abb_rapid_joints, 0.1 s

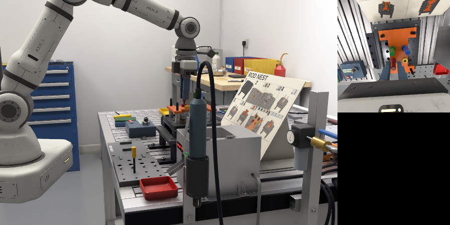R joints -21 24 89 0 68 1, 569 195 999, -4 -1 -100, 34 -94 0, 19. Torso joints 419. Camera 627 -976 1190, -9 97 -21, 100 9 -1
MoveAbsJ [-20.9,24.5,89.5,0.3,68.2,1.2], vmax, fine, tool0;
g_MoveTo 18.7;
Set_torso [418.8];

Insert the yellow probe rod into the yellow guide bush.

MoveAbsJ [-20.6,22.7,87.4,0.3,71.9,0.9], vmax, fine, tool0;
